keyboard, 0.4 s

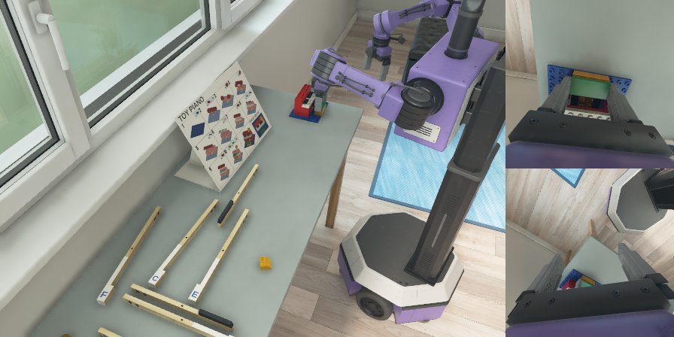R 490 862 1564, 0 100 0, 40 0 -92, 94. L 278 991 1530, -1 100 0, -40 0 -92, 63. Base. Camera 1763, -1 66 75, 100 1 0

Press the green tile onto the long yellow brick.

L> d1 r6 x10
